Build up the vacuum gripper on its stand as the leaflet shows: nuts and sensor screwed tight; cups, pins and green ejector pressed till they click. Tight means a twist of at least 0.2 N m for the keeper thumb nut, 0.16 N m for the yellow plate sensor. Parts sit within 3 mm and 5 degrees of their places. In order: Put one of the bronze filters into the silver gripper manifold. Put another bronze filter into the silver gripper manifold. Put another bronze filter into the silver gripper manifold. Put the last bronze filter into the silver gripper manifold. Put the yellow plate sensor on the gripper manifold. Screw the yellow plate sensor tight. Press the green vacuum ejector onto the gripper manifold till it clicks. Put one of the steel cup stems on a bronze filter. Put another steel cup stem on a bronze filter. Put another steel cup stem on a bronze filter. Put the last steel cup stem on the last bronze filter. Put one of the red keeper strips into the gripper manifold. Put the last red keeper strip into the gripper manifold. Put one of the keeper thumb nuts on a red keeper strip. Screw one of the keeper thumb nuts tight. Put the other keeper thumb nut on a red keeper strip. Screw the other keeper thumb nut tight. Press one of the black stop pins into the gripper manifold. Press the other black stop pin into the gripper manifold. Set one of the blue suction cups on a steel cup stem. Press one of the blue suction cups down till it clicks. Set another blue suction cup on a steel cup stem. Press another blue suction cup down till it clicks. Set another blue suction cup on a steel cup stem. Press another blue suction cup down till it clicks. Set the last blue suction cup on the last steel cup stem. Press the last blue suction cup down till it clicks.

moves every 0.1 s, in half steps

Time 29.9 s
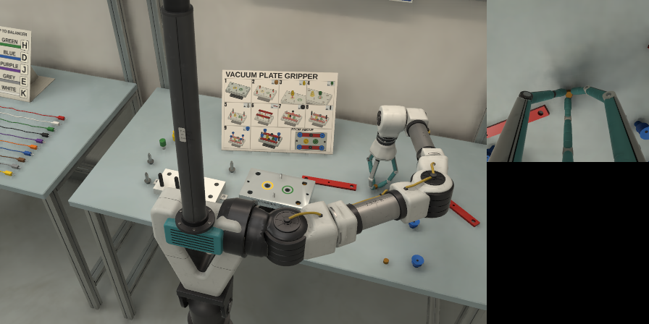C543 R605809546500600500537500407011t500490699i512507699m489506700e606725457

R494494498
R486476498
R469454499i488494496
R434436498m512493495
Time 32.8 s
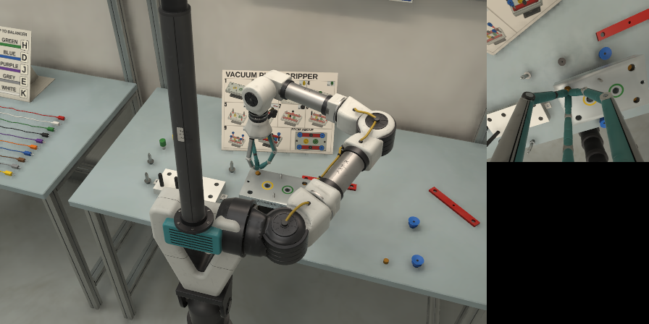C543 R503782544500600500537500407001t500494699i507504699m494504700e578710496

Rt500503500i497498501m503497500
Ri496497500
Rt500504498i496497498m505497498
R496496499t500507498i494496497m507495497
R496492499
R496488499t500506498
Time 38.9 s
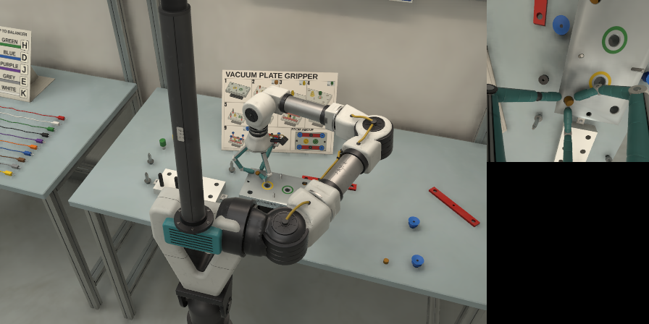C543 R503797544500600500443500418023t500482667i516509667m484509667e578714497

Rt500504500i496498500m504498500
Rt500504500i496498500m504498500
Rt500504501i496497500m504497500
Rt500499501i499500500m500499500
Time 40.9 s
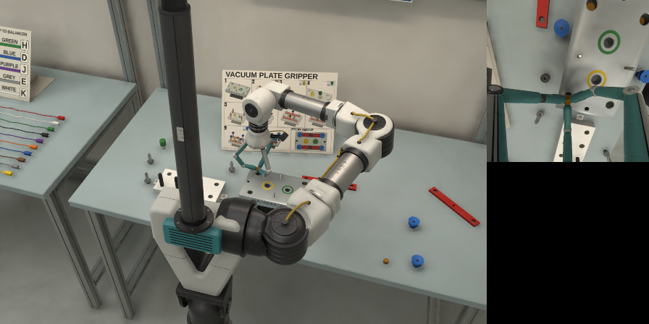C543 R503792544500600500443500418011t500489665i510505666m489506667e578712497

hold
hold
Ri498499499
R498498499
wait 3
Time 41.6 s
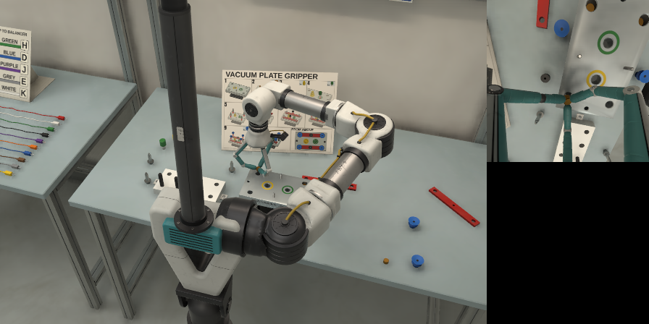C543 R503792544500600500443500418011t500488665i510505666m489506666e578712497

R512498516497500501500
R526502537497500503500
R547510565491500510500
R561522586485500514500
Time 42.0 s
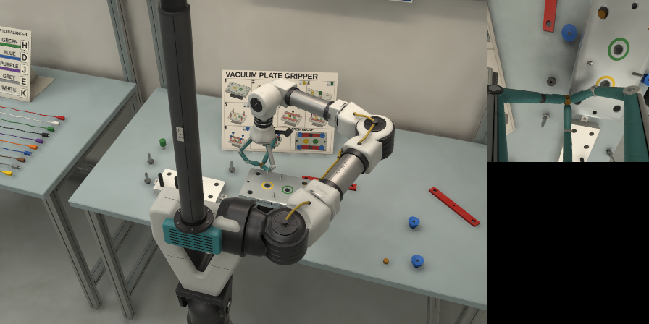C543 R508793550497600497443496418011t500488665i510505666m489506666e578714496

R570540597479500519500
R572554598478500523500i498498499
R565574587478500523500
R554588574481500519500
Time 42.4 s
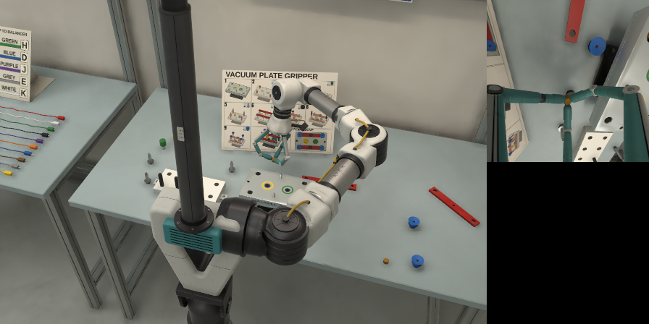C543 R518801564485598484444479420011t500488665i511505666m489506666e576723499

R536590551488500513500m502498499
R522582530
R508558513499500504500
R501536503i498499499
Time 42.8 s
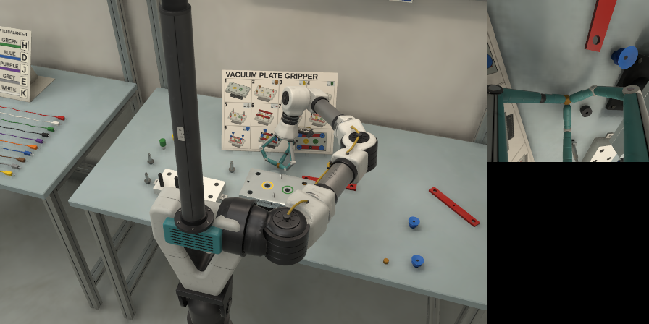C543 R521814569481596480446472421011t500488665i511504666m489505667e572732503

R498520499
R499512497
R499508497
Rm502499499
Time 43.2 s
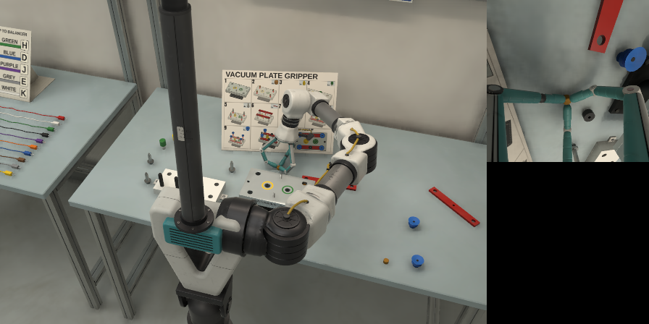C543 R521816569480596480446472421011t500488665i511504666m489505667e571734503

Ri499500500m501500500
Rt500499500i501500500m499500500
Rt500498500i501501500m499501500
Rt500497500i502501500m498501500
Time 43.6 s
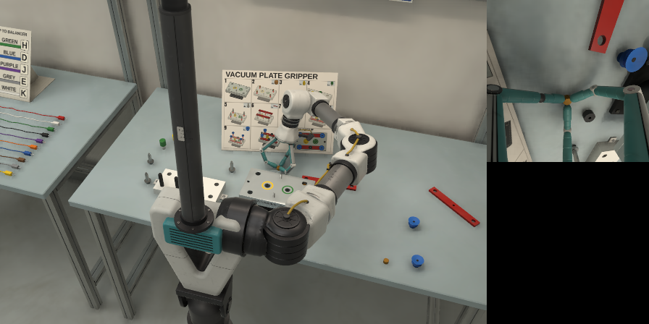C543 R521816569480596480446473421013t500487665i511505666m488506667e572734503

Rt500497500i503502500m497502500
Rt500495501i506504500m495504500
Rt500495502i505504501
Rm497502501
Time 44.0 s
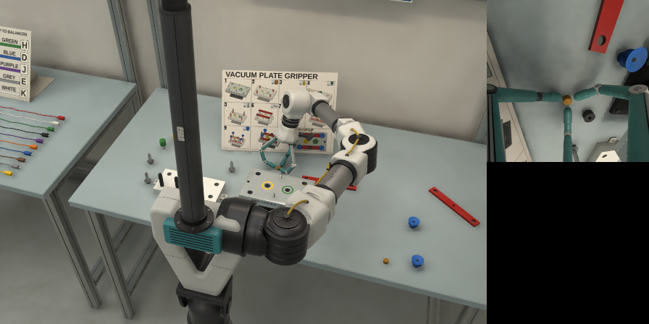C543 R521816569480596480446473421026t500481667i517509667m483510667e572734503

hold
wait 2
R496480499
R496462499
R496436499
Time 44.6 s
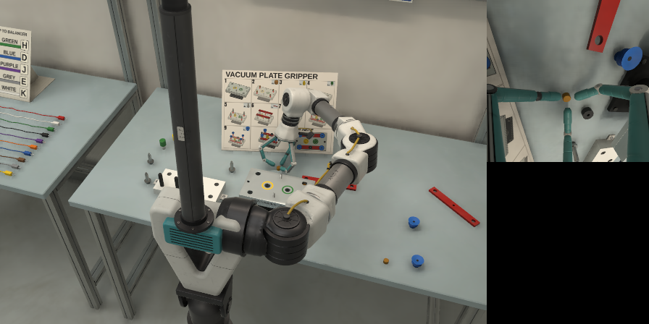C543 R521813569480596480446473421027t500480667i517510667m482510668e572733502

R498422499
R499422497
R498430499
R497454497
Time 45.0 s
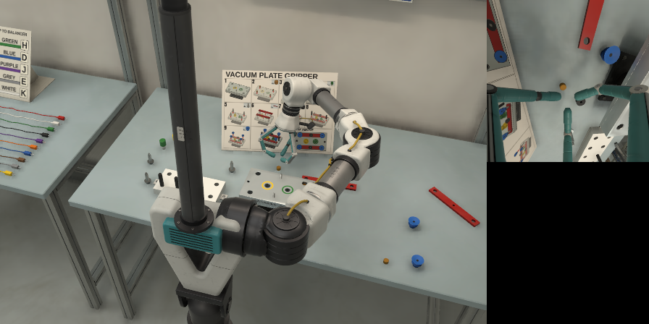C543 R521802569480596480446473421027t500480667i517510667m482510668e573728502

hold
hold
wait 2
Rt500499501i501501501
Rt500490510i508505510m493505510
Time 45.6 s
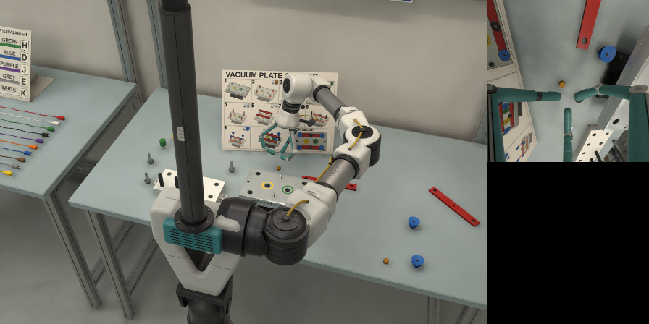C543 R521800569480596480446473421027t500480667i517510667m482510668e573726502

Rt500467526i527516526m473516526
Rt500443529i549529530m450529530
Rt500445518i553531518m447531518
hold
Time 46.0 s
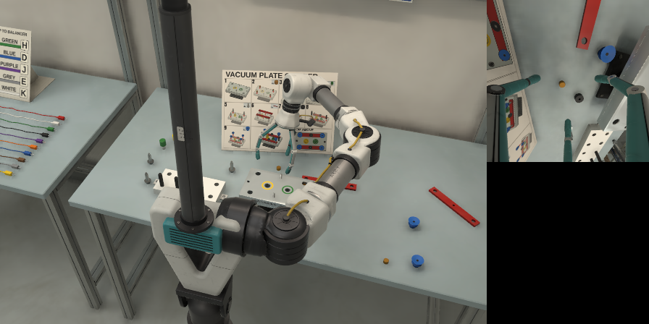C543 R521800569480596480446473421148t500420700i569540700m430540701e573726502

Rt500484499i514508499m486508499
hold
hold
R498496499501498498500t500504500i498498500m502499500
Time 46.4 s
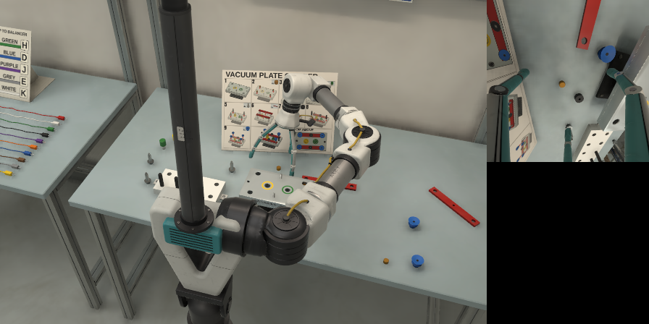C543 R521800569480596480446473421175t500404699i583548699m417548700e573726502

R498496499503496497500t500510500i493495500m507496500e500490500
R498496499506494495500t500513500i490494500m510494500
R498496499508494496500t500512500i490495500m509494500
R498496499508494496500t500512500i490495500m509494500
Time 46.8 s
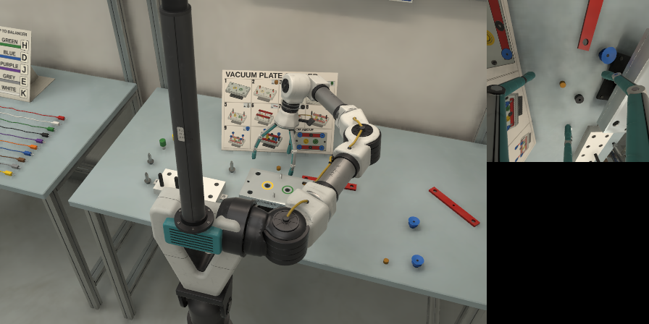C543 R521800570483597482447475419152t500419699i572542700m427542700e573724502

R498496499508492496500t500512500i490494500m509495500
R498496499506492495500t500512500i490494500m509495500
R498496499506492495500t500512500i490494500m509495500
R499496497508492496500t500512500i490494500m509495500
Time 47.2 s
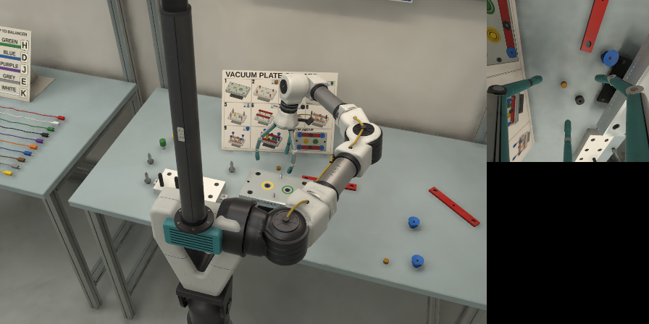C543 R522800570485598484450479416126t500433699i561535700m438536700e573723502

R497496497508492496500t500512500i490494500m509495500
R499496497508492494500t500512500i490494500m510495500
R498498499506492494500t500512500i490494500m510495500
R496498499506492494500t500512500i490494500m510494500
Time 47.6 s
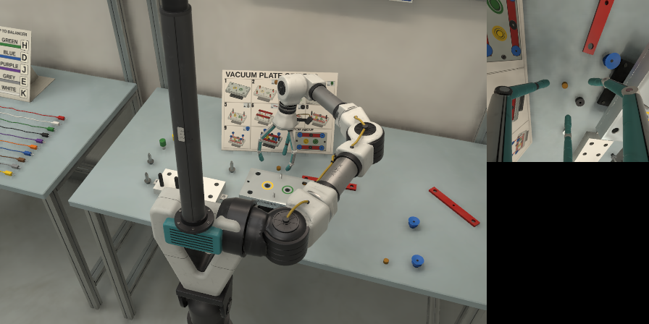C543 R522800570488599488453484413092t500452699i546526700m452528700e574722501

R496498499506492495500t500512500i490494500m510494500
R497498497508492496500t500512500i490494500m510494500
R499498497508492496500t500512500i489494500m510494500
R499498497508492494500t500512500i489494500m510494500
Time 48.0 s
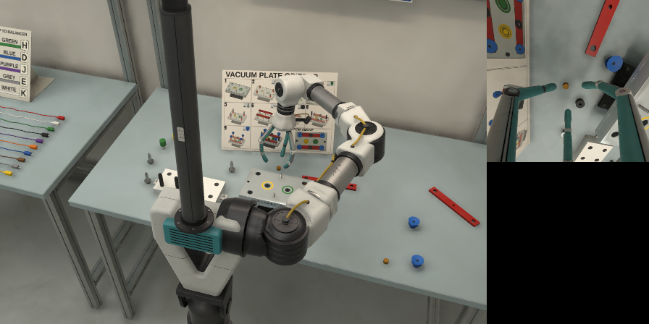C543 R522800570491599491457488411061t500468699i533519700m464521700e575721501

R496496499506490494500t500511500i489494500m511494500
R496496499506490494500t500505500i489494500m511494500
R496496499506490495500t500503500i495497500m511494500
R497498497506492495500i496498500m505497500
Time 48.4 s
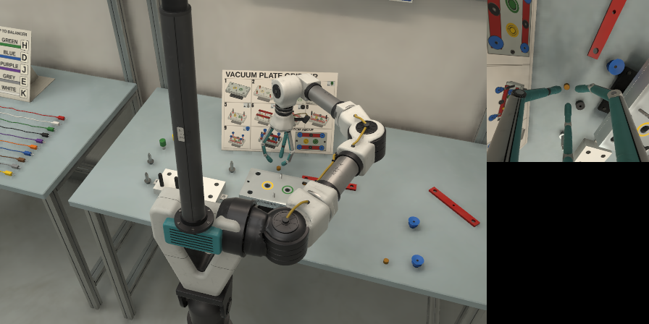C543 R522800570495600494461492408034t500478699i520512700m478513700e575720500

R499498497506492494500i498499499m502499499
R499498497506492494500t500506499i492495498m506496498
R498498499506492494500t500501500i499499500m502499500
R496500499506492494500t500499501
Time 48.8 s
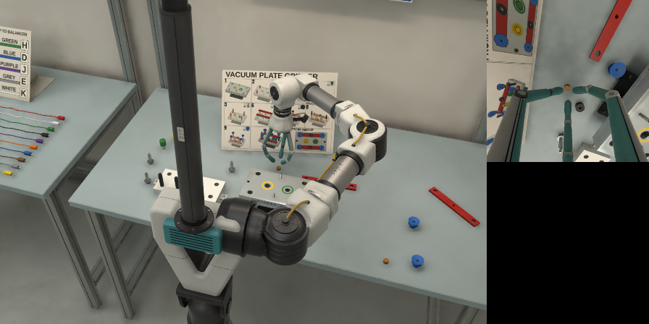C543 R522800570498600497465496406023t500482699i515509698m484509699e575719500

R496502499506492495500t500497501i503502501m498501501
R496504499506494495500
R497508497
R499508497
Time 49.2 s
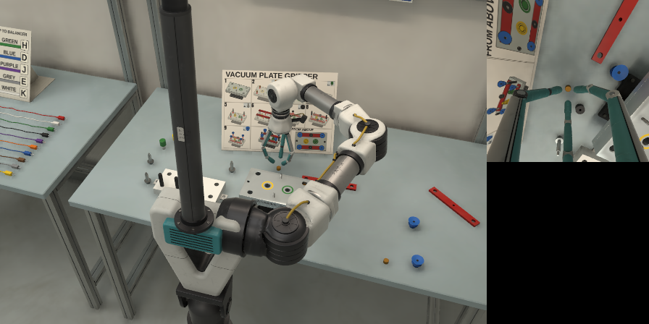C543 R522801571500600500468500405028t500480700i518510699m482510700e575719500

R499510497
R498506499
hold
hold
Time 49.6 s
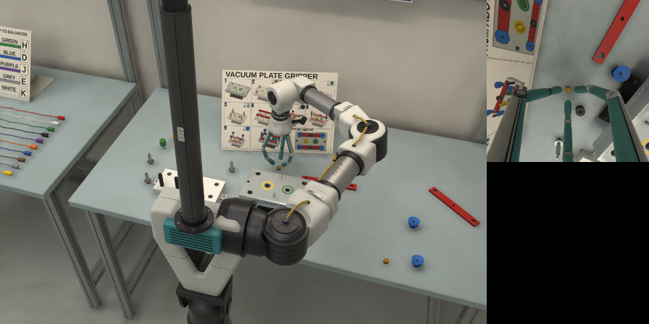C543 R523802571500600500468500405028t500479700i518510699m482510700e576719500

hold
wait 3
R497512497500498500500
R497526497
R497538497
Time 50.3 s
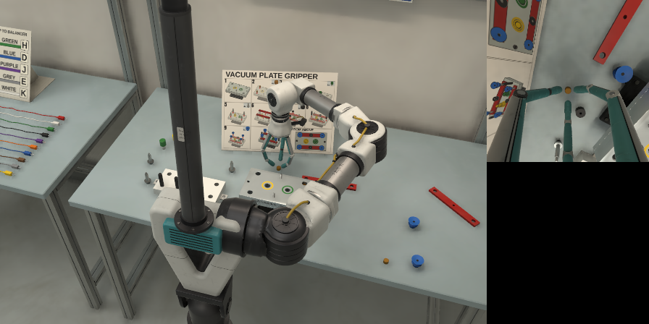C543 R522804571500600500469500405028t500479700i518510699m482510700e575720500

R498538499t500504500i498499500m503498500
R498526499500498500500t500506500i496498500m504497500
Rt500506500i496498500m505497500
Rt500506500i496498500m505497500
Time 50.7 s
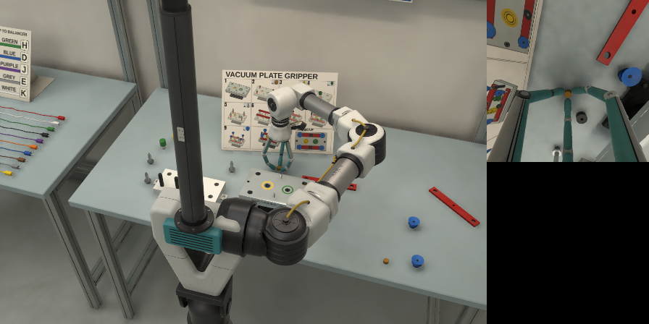C543 R522809571500600500470500405017t500486700i514508699m487507700e575723500

R496500499500500500500t500506500i496498500m505498500
Rt500506500i496497500m505498500
Rt500503499i498499499m502499499
Rt500507497i492495496m508494496
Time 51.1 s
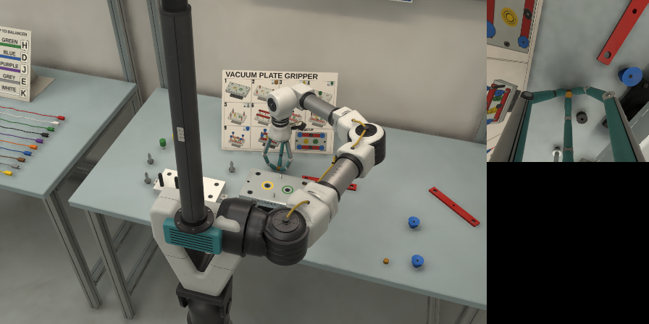C543 R522809571500600500470500405012t500490700i513508700m489507700e575723500

Rt500512494i485491493m515490493
R499498497t500514494i482490493m518489492
hold
R499494497
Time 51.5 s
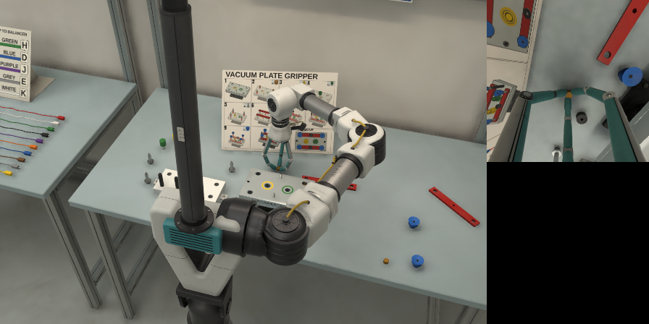C543 R522809571500600500470500405010t500491699i511507699m490506699e575723500

R495472494t500512496
R488446486
R473416466
R457400443
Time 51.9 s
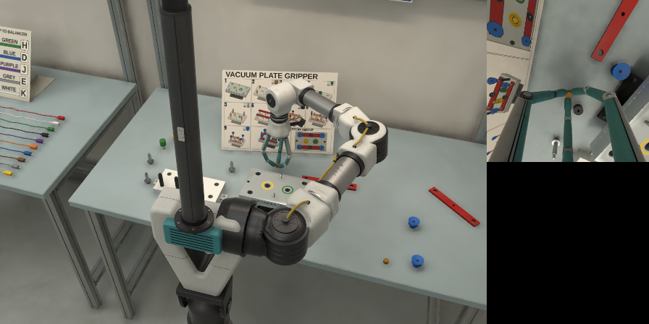C543 R520802568500600500470500405010t500491699i511507699m490506699e576720499

R442392423
R434396410
R428404402e504448487
R426418401e502450488
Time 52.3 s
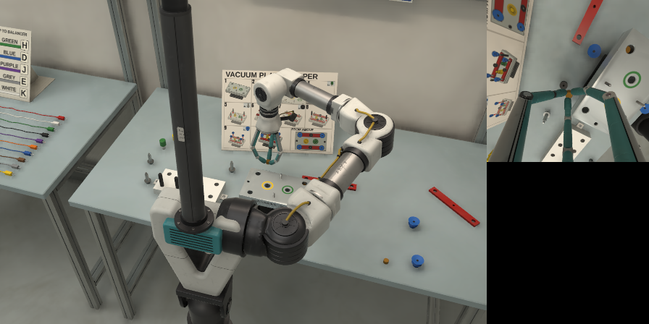C543 R511786555500600501470501405010t500491699i511507699m490506699e578712497

R437450415
R452482433m519490492
R469502459
hold
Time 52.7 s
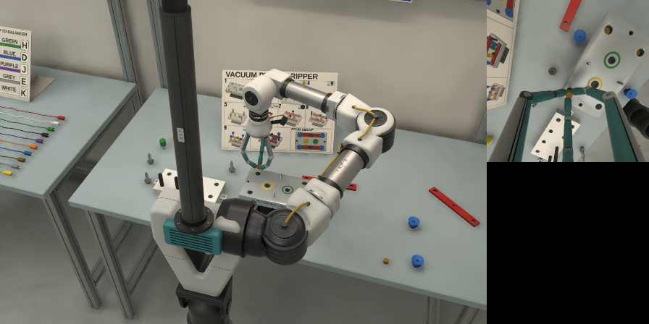C543 R504782545500600500470500405010t500491699i511507699m490506699e578707496

R491502489497500501500
R495500494
hold
hold
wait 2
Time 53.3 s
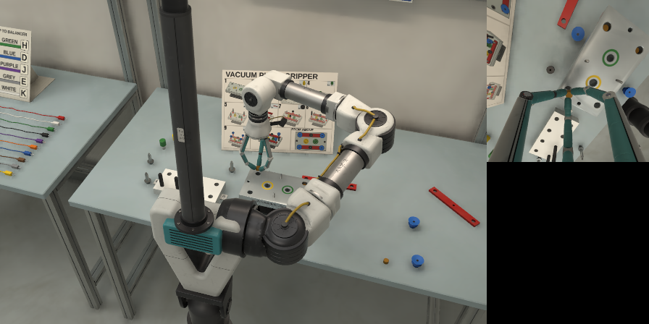C543 R503783544500600499470499405010t500491699i511507699m490506699e578708496

hold
R498498499
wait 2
R498506499
R497514501
R497520501
R497522501
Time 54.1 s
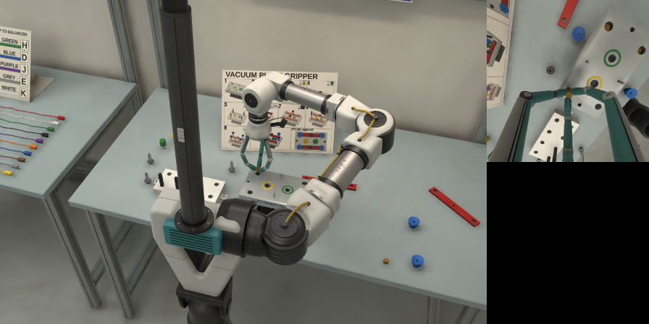C543 R503785544500600499470499405010t500491699i511507699m490506699e578709496

R497520501
R498518499
R498514499t500511496i482490493m519491492
R498512499
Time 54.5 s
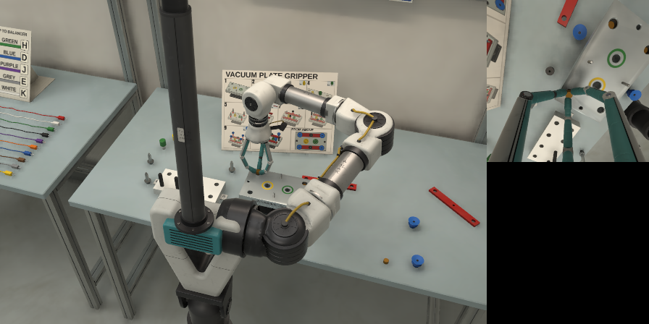C543 R503788545500600499470499405010t500491699i511507699m490506699e578710497

hold
Rt500508497i486493495m515493494
Rt500503499i495497498m505497498
R498500499501498498500t500499500i501500500m499500500
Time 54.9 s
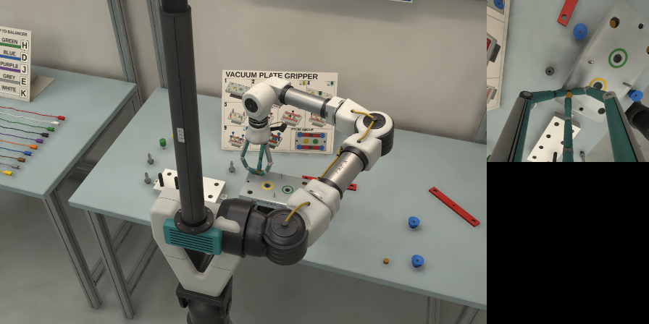C543 R503789545500600499470499405011t500491699i512508699m490507699e578711497

R498498499501500498500t500499500m499501500
Rt500498500i502501500m498501500
R496496499500500500500t500498500i502501500m498501500
Rt500494500i504502500m496502500
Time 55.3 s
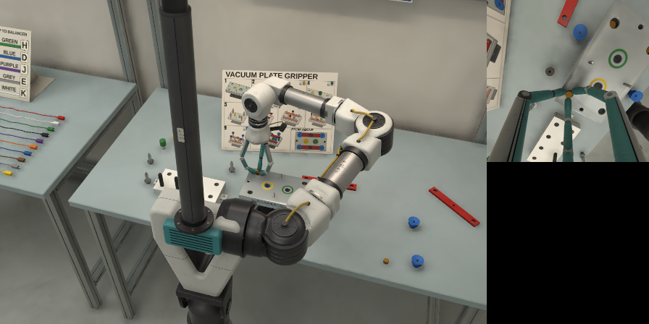C543 R503789545500600500470500405015t500489699i513508699m488507699e577711497

Ri504502500m495503500
Rt500496500i502501500m497501500
R499496497i499499500m499500500
Rt500499500
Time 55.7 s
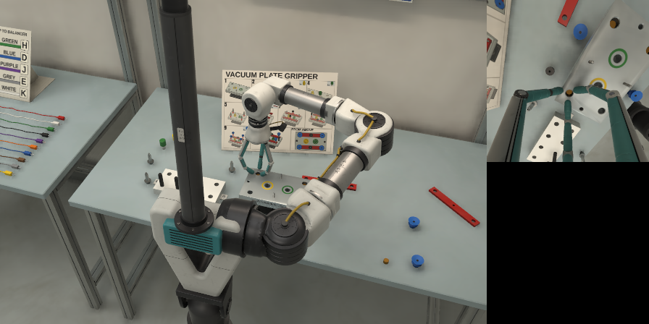C543 R503789545500600499470499405024t500482699i517510699m483510699e577711497

hold
hold
R496486499
R496474499
R496462499
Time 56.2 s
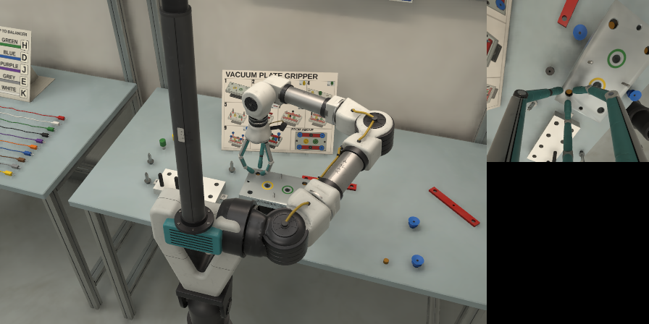C543 R503787545500600499470499405024t500482699i515509699m484509699e578710497

R498460499
R498470499
hold
hold
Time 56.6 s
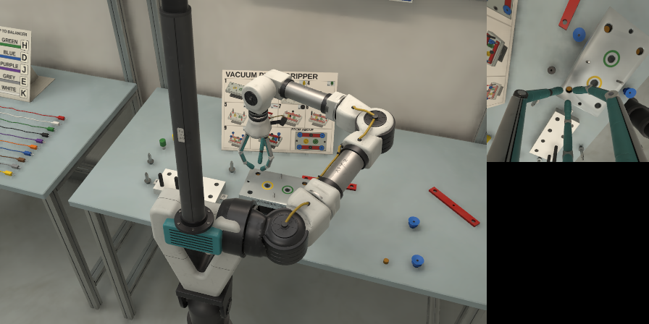C543 R503782545500600500470499405024t500482699i515509699m484509699e577708496

hold
hold
hold
B500506500
B499515499
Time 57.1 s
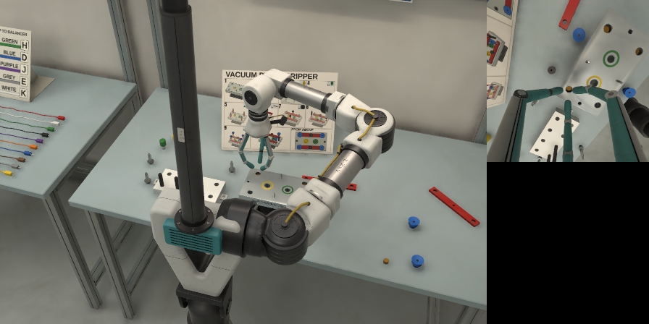C543 R503782545500600499470499405024t500482699i515509699m484509699e577708496

B498527498
B497539497
B496549497
B496556496
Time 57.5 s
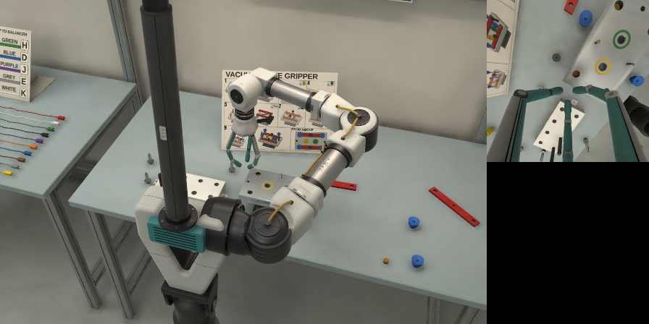C543 R490782547499600499469499405024t500482699i515509699m484509699e561707500

B496562496
B495566496
B495568496
B495568495
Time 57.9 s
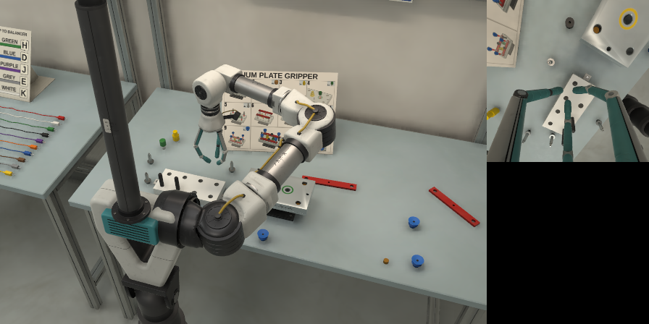C543 R464782553500600499468499405024t500482699i515509699m484509699e536708504

B495567495
B495564496
B496559496
B497552497
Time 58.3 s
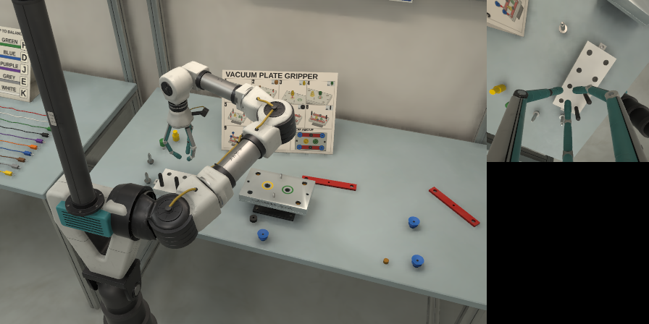C543 R439782559500600499467500406024t500482699i515509699m484509699e512708508

B497543497
B497533498
B498522499
B499510500
